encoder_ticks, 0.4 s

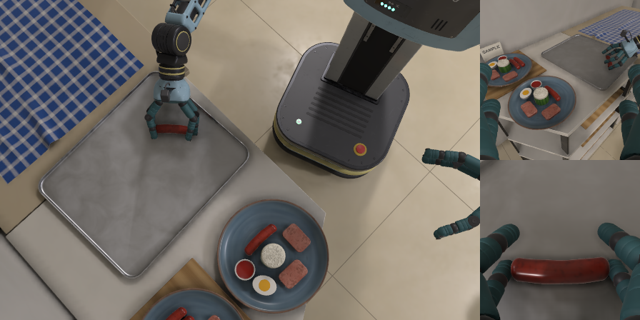R joints -25 43 17 109 71 -42 58, 479 -382 32, 74 30 -61, 37 -93 0, 66, tips 19 -42 131, 19 40 133, -19 52 131, -19 -52 131. L joints 12 39 12 131 -86 71 -116, 445 153 338, 47 -85 -25, -88 -47 -5, 112, tips 19 66 131, 19 -66 131, -19 -66 131, -19 66 131. Torso joints 634. Base. Camera 697 -99 1104, -20 -9 -97, -43 90 0
1759,2540,2247,3283,2861,1570,2703,66,19,-42,131,19,40,133,-19,52,131,-19,-52,131,2188,2493,2185,3544,1066,2851,724,112,19,66,131,19,-66,131,-19,-66,131,-19,66,131,634,0,0,2048

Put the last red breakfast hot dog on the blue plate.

1784,2570,2262,3365,2802,1511,2834,87,19,-52,131,19,52,131,-19,51,131,-19,-52,131,2188,2493,2186,3544,1066,2851,724,112,19,66,131,19,-66,131,-19,-66,131,-19,66,131,634,0,0,2048
